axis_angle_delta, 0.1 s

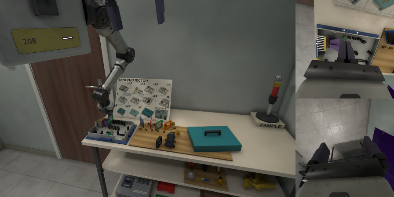R 437 51 651, 5 14 -99, 91 40 11, 94. L -89 327 117, -17 41 -90, 92 38 0, 2. Base. Camera 702 -264 640, -56 72 -41, 80 60 -4

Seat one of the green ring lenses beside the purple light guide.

left position: 0.0 -0.1 -0.5; rotation: 0.88 0.21 0.41 0.4; gripper: 0.0
base: 0.0 0.0 0.0
